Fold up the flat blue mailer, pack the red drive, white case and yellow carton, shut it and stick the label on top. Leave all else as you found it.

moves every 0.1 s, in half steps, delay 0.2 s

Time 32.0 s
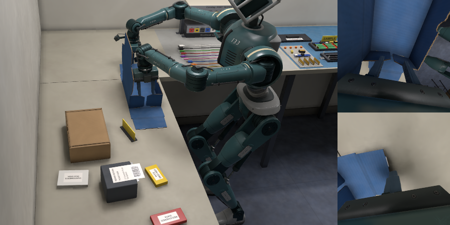C535 R471763744499600501478499598000e531700786 L493750650508600500597492525052e541694596

R503472461 Le499514504
R498470486
R492468514496500499540
R492472519488500496540
R495486504477500494540
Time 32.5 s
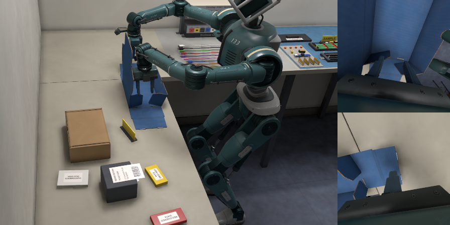C535 R472751738500600500478500597000e530696784 L492751653507600501597493524053e540694598

R496506492473500493540
R498524489473500493539
R499536492477500494500
R497544498483500496500
R496546502486500495500
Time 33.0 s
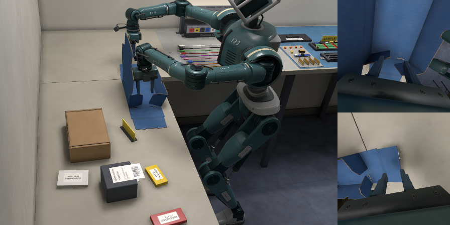C535 R471751739504598480478521595040e532697788 L492751653506600501597493523053e540694598

R496544502488500496500
R496526502
R497512500
R496504499498500499500
hold
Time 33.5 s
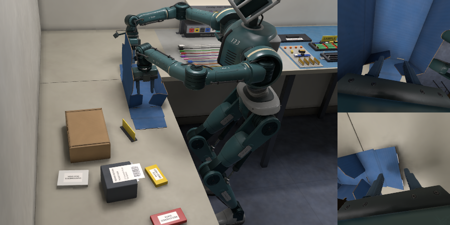C535 R471760739507595470479531593056e534702789 L492751653506600501597493524053e540694598

hold
L512532501505504486512
L516524501505506482525
R498502499 L520520502504508481500
L517518500504510483528
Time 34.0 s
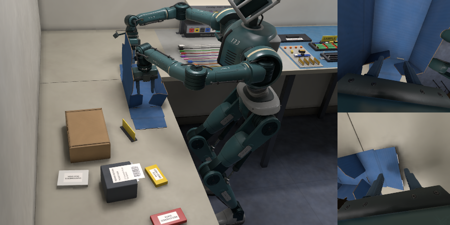C535 R471760739507595469479531593056e534702789 L493750653508600502597492522059e540694598

L516518499503514485500
L515520493502516487521
L513522492502516490500
L512522489501516491500
L511522491500520490500
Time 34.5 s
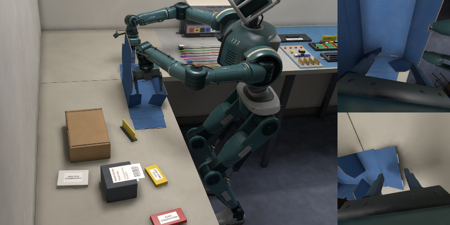C535 R471760739507595469479531593056e534702789 L497749653515599502598485512101e540694598

L509522491500522490500
L508522496502516490500
L507522500
hold
hold
